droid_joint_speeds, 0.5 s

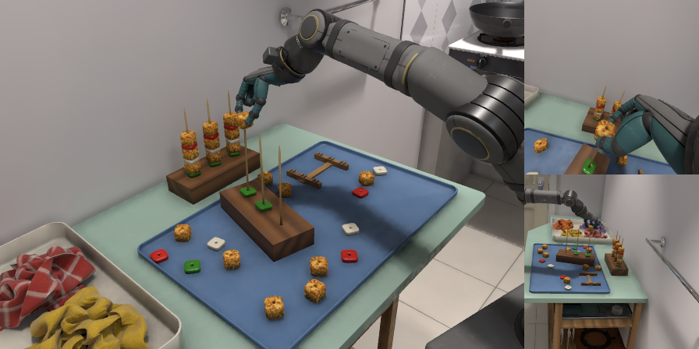R joints 125 -37 119 65 57 56 4, 594 254 214, 0 47 -88, 100 1 0, 12, tips 13 22 104, 14 55 105, 6 38 53. Torso joints 383. Base. Camera -141 634 578, 75 -42 -51, -51 -86 -5

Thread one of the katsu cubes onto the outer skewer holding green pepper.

[-0.03, 0.01, 0.01, 0.10, 0.03, -0.07, -0.06, 1.00, 0.000, 0.000, 0.000, 0.000, 0.000, 0.000, 0.000, 0.000, 0.000, 0.000, 0.000, 0.000, 0.000]
